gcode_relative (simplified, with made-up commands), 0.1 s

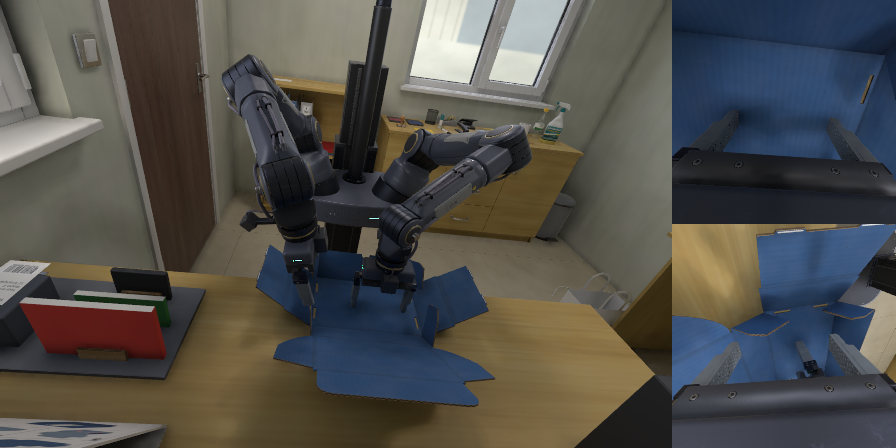R 573 -136 134, -17 23 -96, -98 2 18, 110. L 522 34 15, 0 0 -100, 2 100 0, 109. Base. Camera 1058 -146 560, -85 8 -53, 2 99 12

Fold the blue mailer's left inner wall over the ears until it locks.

T1 G91 G1 X1.9 Y0.2 Z-1.3 A0.0 B0.1 C0.7 S109.8
T2 G91 G1 X0.0 Y0.0 Z0.0 A0.0 B0.0 C0.0 S109.6
